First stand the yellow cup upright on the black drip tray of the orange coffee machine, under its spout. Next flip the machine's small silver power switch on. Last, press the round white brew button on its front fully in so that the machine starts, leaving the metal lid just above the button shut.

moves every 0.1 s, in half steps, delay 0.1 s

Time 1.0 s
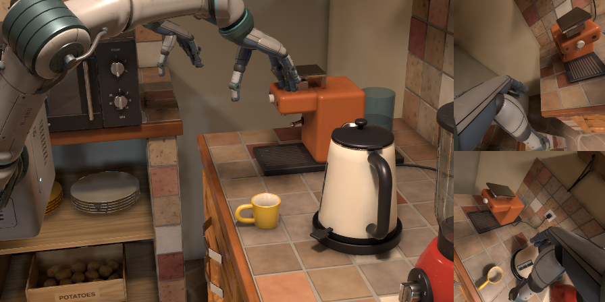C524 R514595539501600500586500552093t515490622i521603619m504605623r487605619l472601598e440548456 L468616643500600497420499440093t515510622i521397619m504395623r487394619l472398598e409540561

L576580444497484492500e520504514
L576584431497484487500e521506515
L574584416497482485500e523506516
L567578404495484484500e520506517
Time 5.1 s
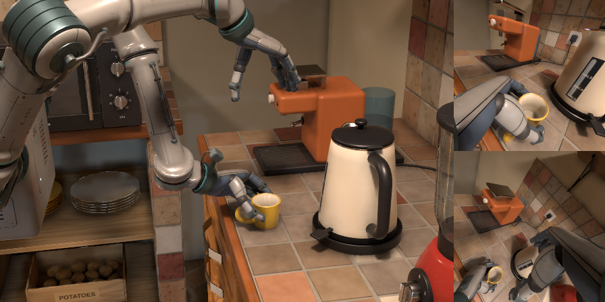C524 R514595539500600500586500552093t515490622i521603619m504605623r487605619l472601598e440548456 L516660540571564471462500407059t515490622i521418623m504415623r488414620l472414605e442561566

Lt500507500i500500501m500505500r500504500
Lt500501500i500504500m500500499r500506500l500505501
Lt500492499i500507499m500502499
Lt501483498i500511499m500503499r500502500l500503501
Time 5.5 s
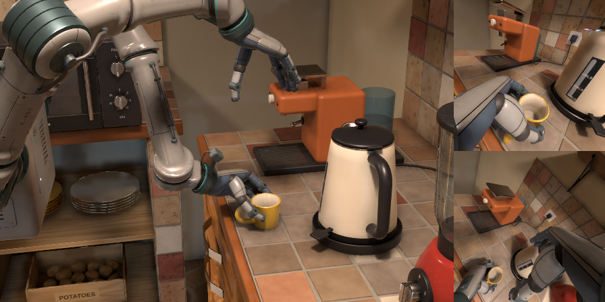C524 R514595539500600500586500552093t515490622i521603619m504605623r487605619l472601598e440548456 L516660540571564471462500407057t515492622i521420624m504422623r488422620l472419607e442561566

Lt501483498m500504500r500502500l500502500
Lt501482497i499515499m500508499r500505500l500505500
Li499516498m500509499
L500494500r500504499l500504500
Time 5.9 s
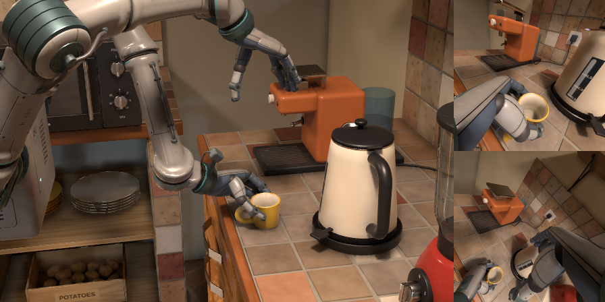C524 R514595539500600500586500552093t515490622i521603619m504605623r487605619l472601598e440548456 L516660540571564471462500407051t515488623i521422623m504422623r488426620l473425607e442561566

L500482500r500504499
L500470500i500513498r500503499
L500462500
L500466500
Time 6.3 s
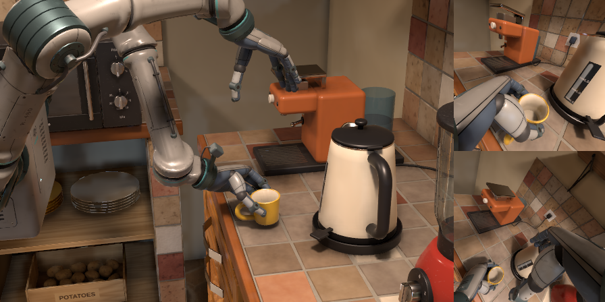C524 R514595539500600500586500552093t515490622i521603619m504605623r487605619l472601598e440548456 L516657540571564471462500407050t516489623i521424623m504424623r487429619l473428607e440559567

L498482499t500482496i499512499m500506499r500501500
hold
hold
L502500528500496500500
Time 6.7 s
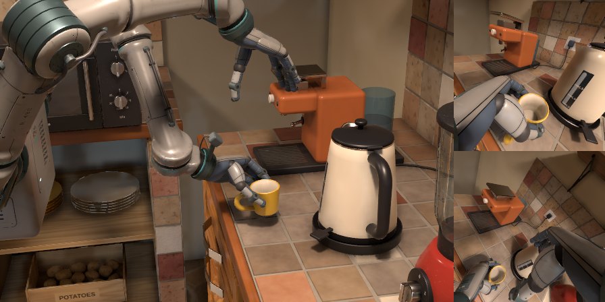C524 R514595539500600500586500552093t515490622i521603619m504605623r487605619l472601598e440548456 L516652540571564471462500407050t516489623i521423623m504423623r487428620l473428607e438556568

L502500557500490500500
L503498582500484500500t499484497
L503500596500480500500i500513499
L504500598500480500500i500512499
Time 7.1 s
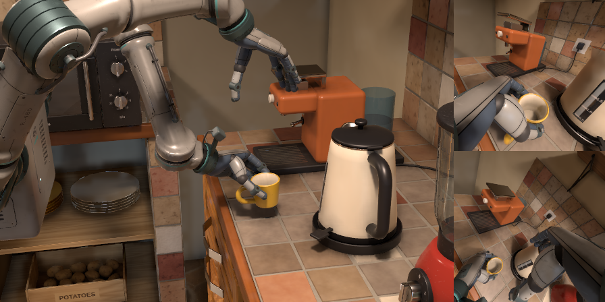C524 R514595539500600500586500552093t515490622i521603619m504605623r487605619l472601598e440548456 L516652551573564476469500405051t516489623i521423623m504423623r487428620l473428607e437555573

L506498599500480500500t499486497i500511499e494496530
L505498601500478500500t500488498i500510499m500505499
L503498600500478500500t499490498i500509499
L503500600500480500500t499491498i500508499r501501500
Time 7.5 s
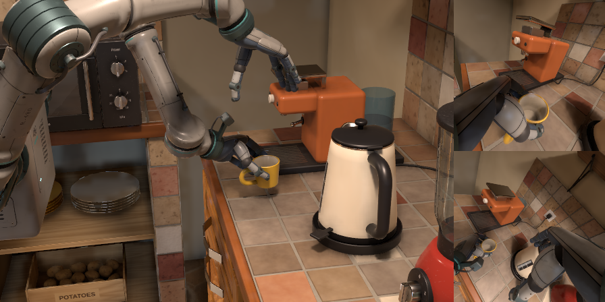C524 R514595539500600500586499552093t515490622i521603619m504605623r487605619l472601598e440548456 L518652573576564488484500401051t515489623i521423623m504423623r487428620l473428607e436554581

L505498601503480499500
L505498601502478501500t500487498i500511499m501506499
L508500598500480500500t500484497i500512499r500503499
L519502586500482500500t500482496i500513498m500507498
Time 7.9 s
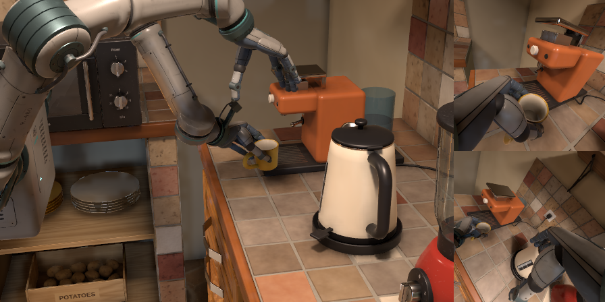C524 R514595539500600500586500552093t515490622i521603619m504605623r487605619l472601598e440548456 L519652596577564500500500400051t515489623i521423623m504423623r488427620l473428607e435555589

L531502576500484500500
L540504563500488500500t501483496r500501500
L543506549500492500500
L536510532501494498500t501481496i499512499
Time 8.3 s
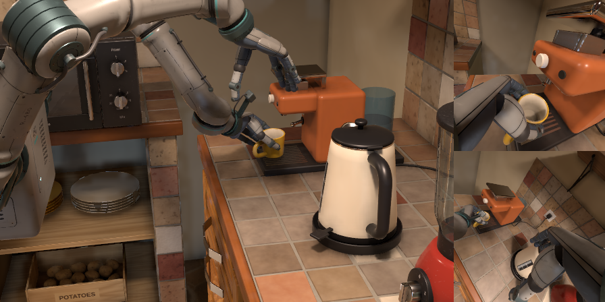C524 R514595539501600500586500552093t515490622i521603619m504605623r487605619l472601598e440548456 L525652613576564508511500401050t515489623i521424623m504423623r487428619l473428607e437559595

L526512515i499513499m501508499r500502500
L514512503
L504510500500500500500
hold
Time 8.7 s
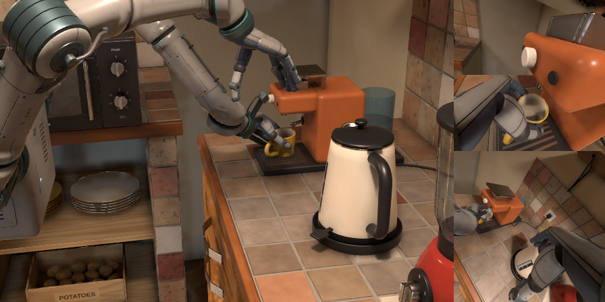C524 R514595539500600500586500552093t515490622i521603619m504605623r487605619l472601598e440548456 L531655618576564510513500401050t515488623i521423623m504423623r487428620l473428607e441564596

Lt499484497i500512499m500507498
Lt498485497
Lt498486497i499511499
L500500500t498487497i499510499m500506499
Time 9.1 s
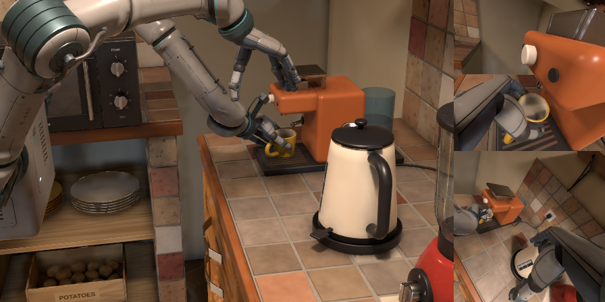C524 R514595539501600500586500552093t515490622i521603619m504605623r487605619l472601598e440548456 L531655618576564510513500401051t516489623i522423623m504423623r487428620l473428607e441564596

hold
hold
Lt498487497
L500500500
hold
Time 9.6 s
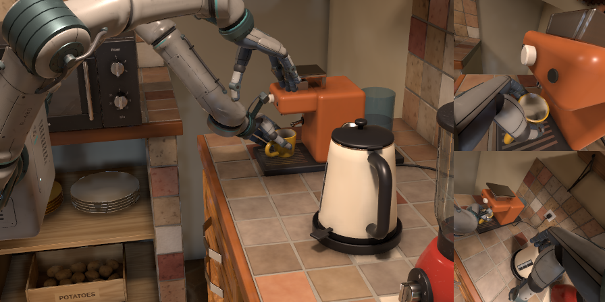C524 R514595539500600500586500552093t515490622i521603619m504605623r487605619l472601598e440548456 L531655618576564510513500401051t516488623i521423623m504423623r487428620l473428607e441564596

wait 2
Lt497488497
Lt499494499i500505500m500503499r500501500
Lt500501500i500499500m500499500r500499500
Lt500502500i500498500m500497500r500497500l500497500
Lt500504500i500496500m500496500r500495500l500496500
Lt500510499i500488499m500488500r500484500l501485497
Lt499520498i500477496m500478500r500472499l499478494
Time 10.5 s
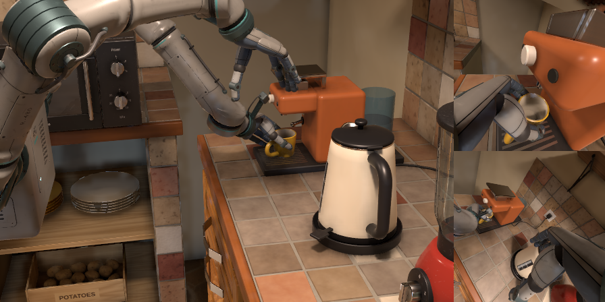C524 R514595539500600500586500552093t515490622i521603619m504605623r487605619l472601598e440548456 L531655618576564510513500401056t516491623i521420623m504420623r487425620l473426607e441564596

Lt499518499i500479496m500478500r500473499l499477492
Lt499510499m500485499
Ll500492496
Li500499500
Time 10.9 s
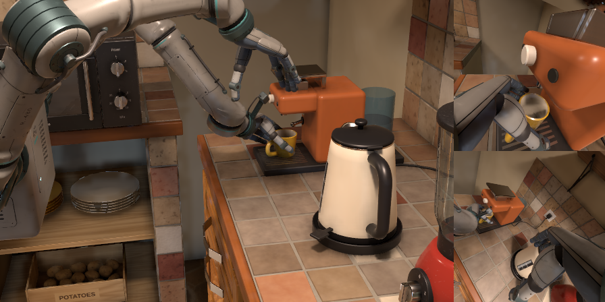C524 R514595539500600500586500552093t515490622i521603619m504605623r487605619l472601598e440548456 L531655618576564510513500401093t515510622i521397619m504397623r487396619l472402600e441564596

L486492497m500499500l500498499
L463480493501502498500
L444466492500504496500
L430454496500504496500
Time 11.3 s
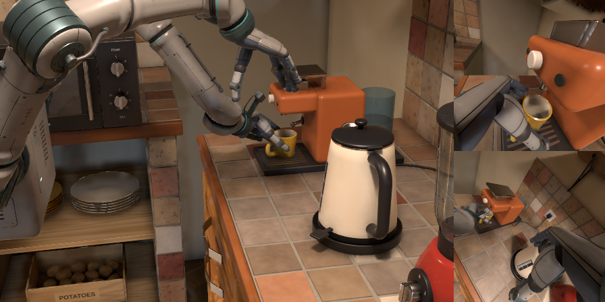C524 R514595539500600500586500552093t515490622i521603619m504605623r487605619l472601598e440548456 L528653617577564510513500401093t515510622i521396619m504395623r487394619l472398598e438561596

L439460527500506491500
L461480572500510487500
L480498602502514483500
L489508614500514482500
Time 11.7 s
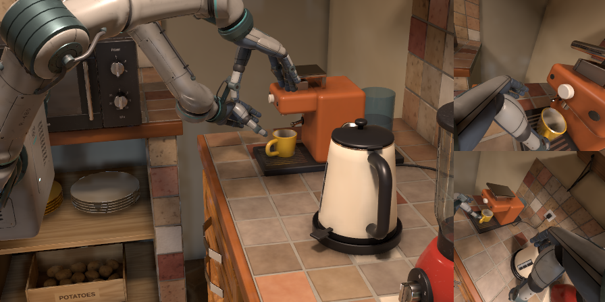C524 R514594538501600500586499552093t515490622i521603619m504605623r487605619l472601598e440548456 L515645623581558506507499400093t515510622i521396619m504395623r487394619l472398598e426553602

L509518601500514482500
L537530577501512485500
L558540554502510487500
L570544535501506489500
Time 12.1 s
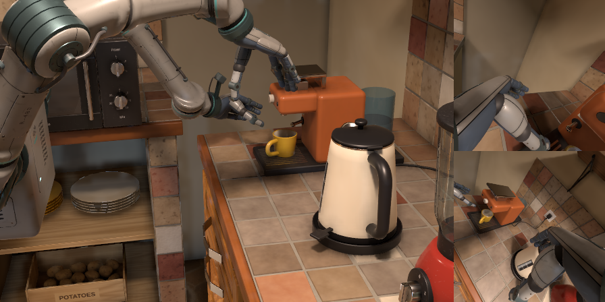C524 R514594539501600500586499552093t515490622i521603619m504605623r487605619l472601598e440548456 L518649644588547496497499400093t515510622i521396619m504395623r487394619l472398598e422562619

L571536516501504494500
L565520500502502496500
L556506486
L546500481
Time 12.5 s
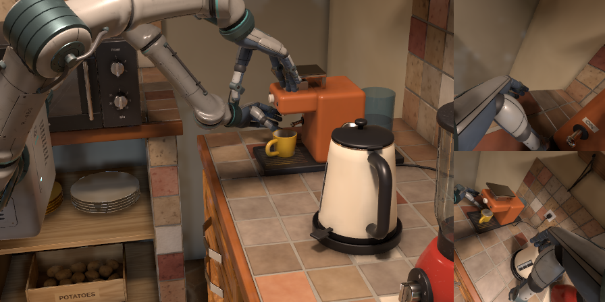C524 R514595539500600500586500552093t515490622i521603619m504605623r487605619l472601598e440548456 L533656648590543493493500400093t515510622i521396619m504395623r487394619l472398598e431575621

L532494485
L514488494
L502480501498500499500
L497474501
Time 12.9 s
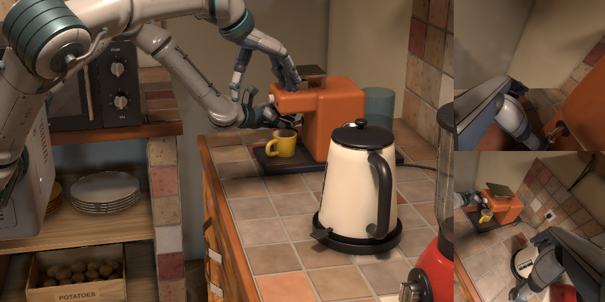C524 R514595539500600500586500552093t515490622i521603619m504605623r487605619l472601598e440548456 L540655646590543494493500400093t515510622i521396619m504395623r487394619l472398598e435576618

L500468500
L501466498t505501501
L491470500t509501501
L475482505t511500501
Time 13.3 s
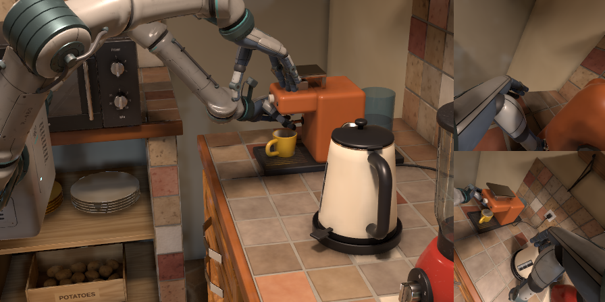C524 R514595539500600500586500552093t515490622i521603619m504605623r487605619l472601598e440548456 L539649646590542493492500400093t508510621i521396619m504395623r487394619l472398598e433573618

L453490512
L432490515t508501500
L440494512t501501500
L470498505t497500500
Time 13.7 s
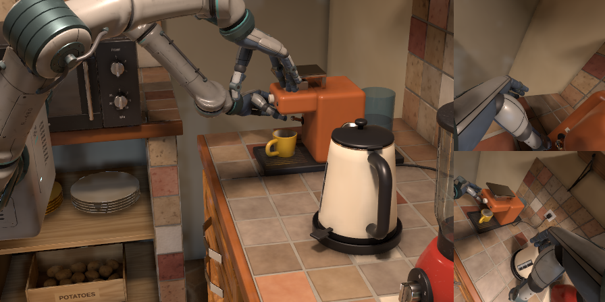C524 R514595539500600500586500552093t515490622i521603619m504605623r487605619l472601598e440548456 L530646648591542493493500400093t518510622i521396619m504395623r487394619l472398598e425568621

hold
hold
hold
hold
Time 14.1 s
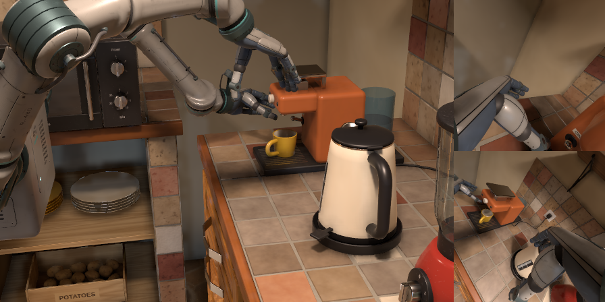C524 R514595539500600500586500552093t515490622i521603619m504605623r487605619l472601598e440548456 L526646649591542493493500400093t516510622i521396619m504395623r487394619l472398598e422567623

hold
hold
L500500500
hold
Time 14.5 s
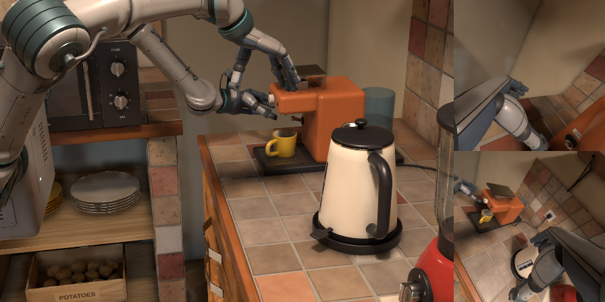C524 R514594539501600500586500552093t515490622i521603619m504605623r487605619l472601598e440548456 L526646649591542493493500400093t516510622i521396619m504395623r487394619l472398598e422567623

hold
L496498500
L476490494501498498500
L455478486501496498500
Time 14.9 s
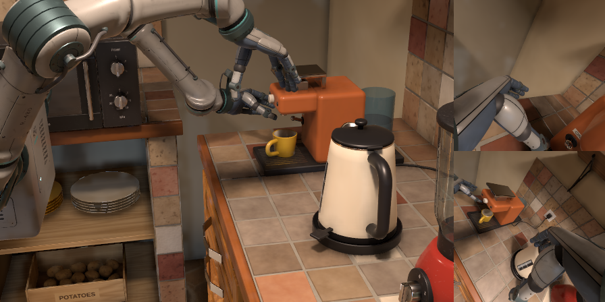C524 R514595539500600500586500552093t515490622i521603619m504605623r487605619l472601598e440548456 L526645649590542493493500400093t516510622i521396619m504395623r487394619l472398598e422567623

L447462464500496496500
L449444442500494496500
L461436431500494496500
L474438428500494496500
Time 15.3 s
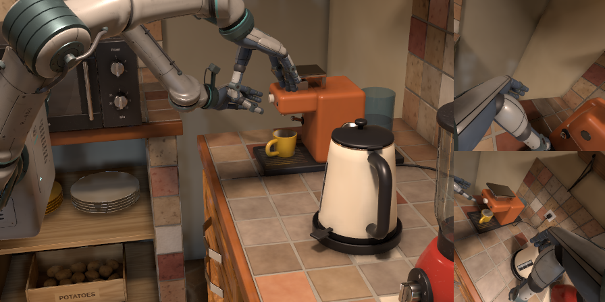C524 R514595539500600500586500552093t515490622i521603619m504605623r487605619l472601598e440548456 L515637642592539497496500400093t515510622i521396619m504395623r487394619l472398598e414558619

L500454442
L524472463
L522488482
L510498494
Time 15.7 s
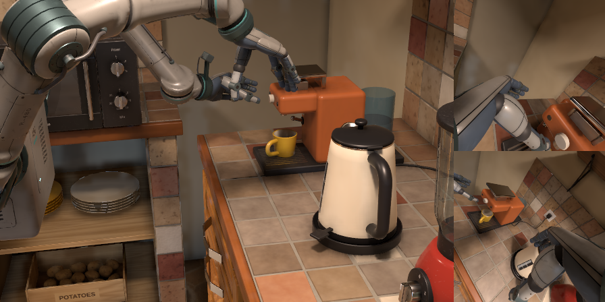C524 R514594539500600500586500552093t515490622i521603619m504605623r487605619l472601598e440548456 L514627629593538499499500400093t515510622i521396619m504395623r487394619l472398598e412550611

L501500498
hold
hold
hold
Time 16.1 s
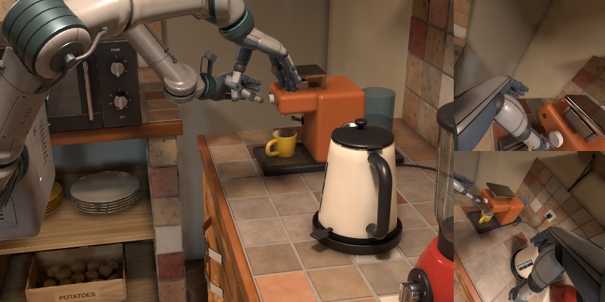C524 R514594539500600500586500552093t515490622i521603619m504605623r487605619l472601598e440548456 L515627629593538499499500400093t515510622i521396619m504395623r487394619l472398598e412550611

hold
hold
hold
hold
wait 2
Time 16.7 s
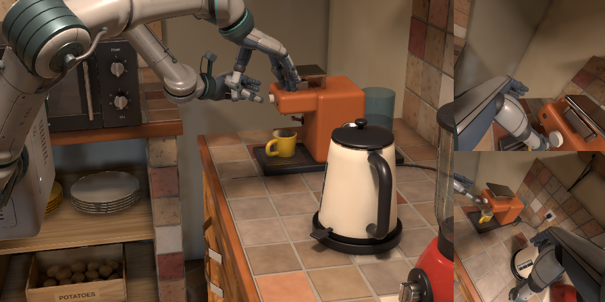C524 R514595539500600500586500552093t515490622i521603619m504605623r487605619l472601598e440548456 L515627629593538499499500400093t515510622i521396619m504395623r487394619l472398598e412550611

hold
hold
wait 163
L502500501
L512498499500498500500
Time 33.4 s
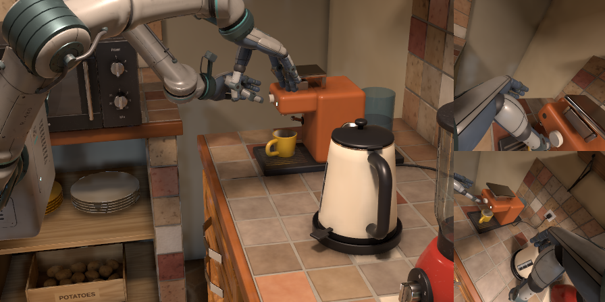C524 R514595539500600500586500552093t515490622i521603619m504605623r487605619l472601598e440548456 L515627629593538499499500400093t515510622i521396619m504395623r487394619l472398598e412550611

L522498500
L526498502
L523500503498500499500
L519500503
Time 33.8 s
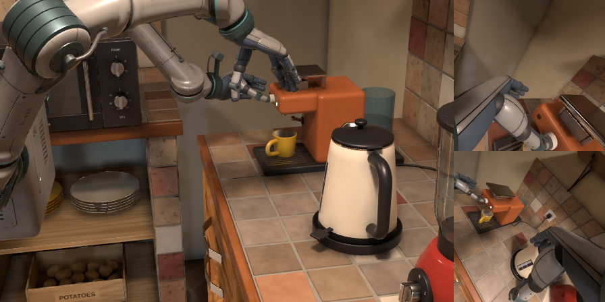C524 R514595539500600500586500552093t515490622i521603619m504605623r487605619l472601598e440548456 L520626629593538500500500400093t515510622i521396619m504395623r487394619l472398598e415551610

L513500502
L511502501
Lt503497501
Lt504497501
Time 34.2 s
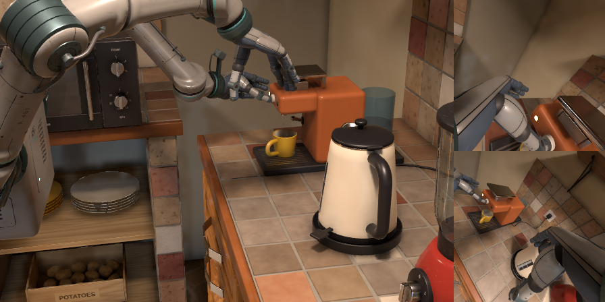C524 R513594539501600500586499552093t515490622i521603619m504605623r487605619l472601598e440548456 L521626629593537498499499400093t512512621i521396619m504395623r487394619l472398598e416552611

L509502500
Lt505496501
L504502500
L484502501t506495501
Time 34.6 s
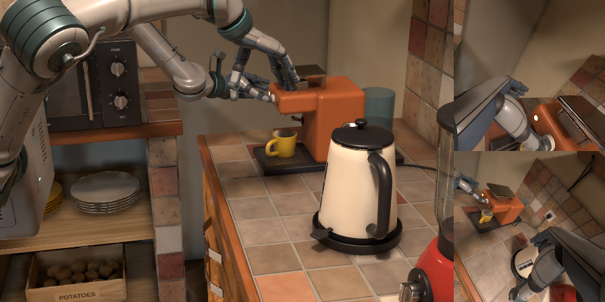C524 R513594539501600500586499552093t515490622i521603619m504605623r487605619l472601598e440548456 L521626629593537498498499400093t512512621i521396619m504395623r487394619l472398598e416552611

L461502502
L437500504t505496501
L419500504t499501500
L413498503t497502500
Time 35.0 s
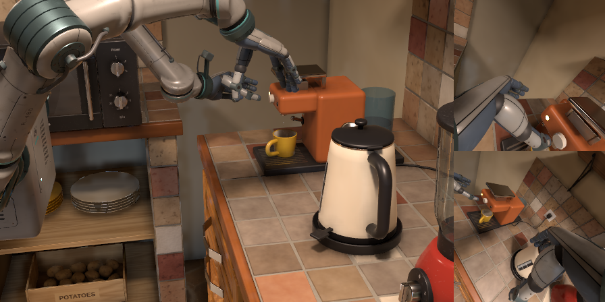C524 R514595539500600500586500552093t515490622i521603619m504605623r487605619l472601598e440548456 L511626630593537499499499400093t519507622i521396619m504395623r487394619l472398598e410550611

L421500500e465464455
L439500500e501452406
L457500501503500499500t499501500e517462405
L478500500e512482446
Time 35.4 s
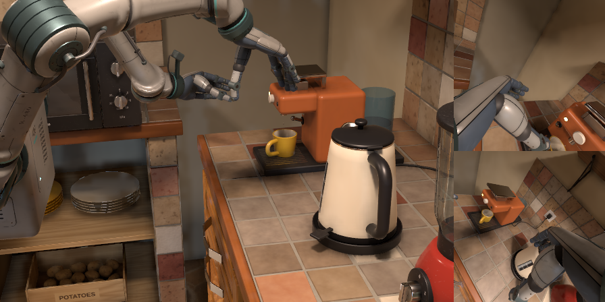C524 R514594539500600500586500552093t515490622i521603619m504605623r487605619l472601598e440548456 L495626630593537499500500400093t515509622i521396619m504395623r487394619l472398598e402542602

hold
hold
hold
hold
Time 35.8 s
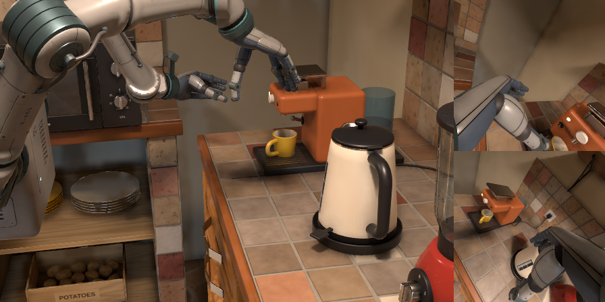C524 R514594539500600500586500552093t515490622i521603619m504605623r487605619l472601598e440548456 L493626631593537500500500400093t515510622i521396619m504395623r487394619l472398598e404540595

hold
L504500497
hold
hold
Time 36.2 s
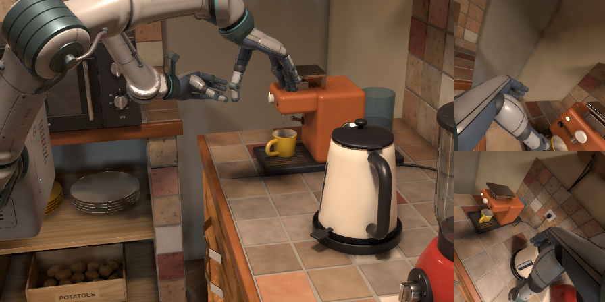C524 R514595539500600500586500552093t515490622i521603619m504605623r487605619l472601598e440548456 L494626630593537500500500400093t515510622i521396619m504395623r487394619l472398598e404540595

L501500498
hold
hold
hold
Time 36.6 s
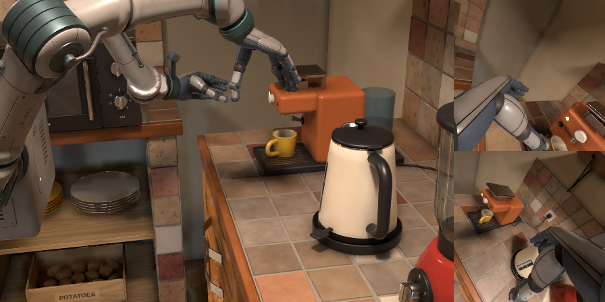C524 R514595539500600500586500552093t515490622i521603619m504605623r487605619l472601598e440548456 L494626630593537500500500400093t515510622i521396619m504395623r487394619l472398598e405540595

hold
hold
hold
hold
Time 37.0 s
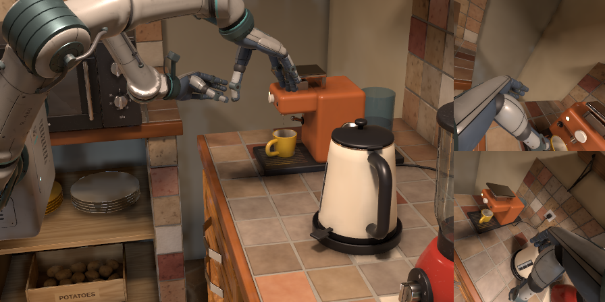C524 R514595539500600500586500552093t515490622i521603619m504605623r487605619l472601598e440548456 L494626630593537500500500400093t515510622i521396619m504395623r487394619l472398598e405540595

hold
hold
hold
hold
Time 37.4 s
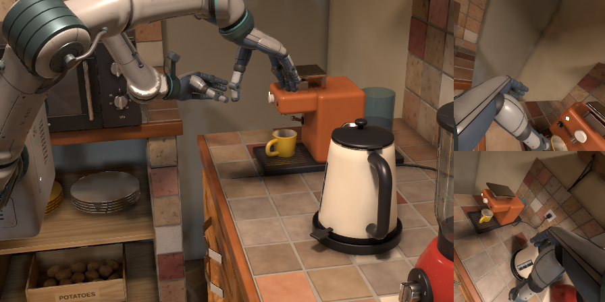C524 R514595539500600500586500552093t515490622i521603619m504605623r487605619l472601598e440548456 L494626630593537500500500400093t515510622i521396619m504395623r487394619l472398598e405540595

hold
hold
hold
hold
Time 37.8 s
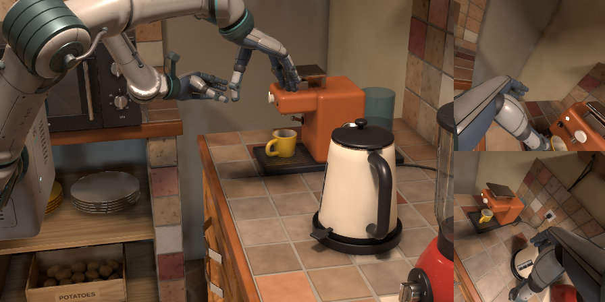C524 R514595539500600500586500552093t515490622i521603619m504605623r487605619l472601598e440548456 L494626630593537500500500400093t515510622i521396619m504395623r487394619l472398598e405540595

hold
hold
hold
hold
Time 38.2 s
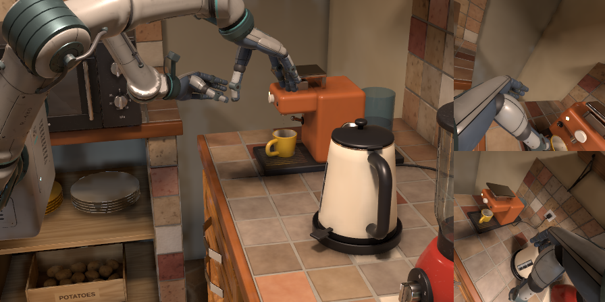C524 R514595539500600500586500552093t515490622i521603619m504605623r487605619l472601598e440548456 L494626630593537500500500400093t515510622i521396619m504395623r487394619l472398598e405540595

hold
hold
hold
hold
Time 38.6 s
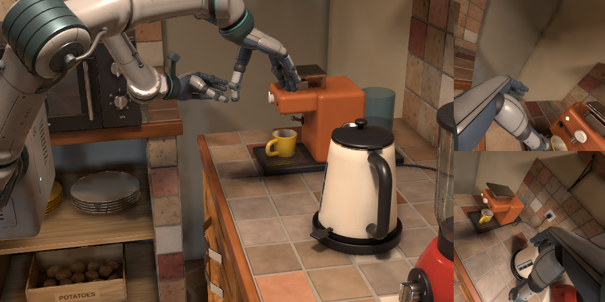C524 R514595539500600500586500552093t515490622i521603619m504605623r487605619l472601598e440548456 L494626630593537500500500400093t515510622i521396619m504395623r487394619l472398598e405540595

done
